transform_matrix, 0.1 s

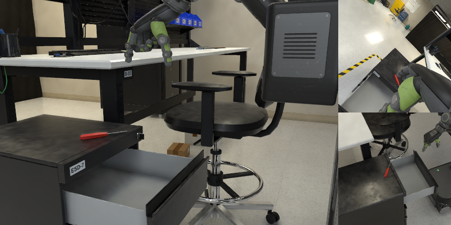R 359 160 938, 0 0 -100, 100 0 0, 61, tips 16 -2 113, 17 100 109, 6 50 71, -12 46 64, -26 44 58. Camera 17 778 975, 41 -88 -22, -91 -42 -1
matrix: 0.001 1.000 0.000 0.359 1.000 -0.001 0.000 0.160 0.000 0.000 -1.000 0.938; gripper: 0.061; thumb: 0.016 -0.002 0.113; index: 0.017 0.100 0.109; middle: 0.006 0.050 0.071; ring: -0.012 0.046 0.064; little: -0.026 0.044 0.058

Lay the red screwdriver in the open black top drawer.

matrix: 0.061 0.998 -0.014 0.388 0.998 -0.061 -0.005 0.151 -0.006 -0.013 -1.000 0.919; gripper: 0.043; thumb: 0.016 0.009 0.109; index: 0.019 0.083 0.099; ring: -0.012 0.047 0.065
